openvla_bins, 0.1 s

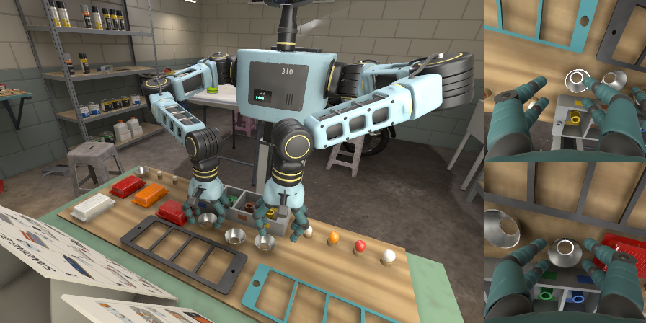R -96 153 621, -4 88 47, -98 -14 17, 53, tips 19 -35 131, 19 34 131, -19 34 131, -19 -34 131. L 84 154 527, -4 88 47, -98 -13 17, 53, tips 19 34 131, 19 -35 131, -19 -35 131, -19 35 131. Base. Camera 464, 4 -88 -47

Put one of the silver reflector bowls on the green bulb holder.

128 128 128 128 128 128 121 128 128 128 128 128 128 128 128 128 128 128 128 128 128 128 128 128 128 121 128 128 128 128 128 128 128 128 128 128 128 128 128 128 128
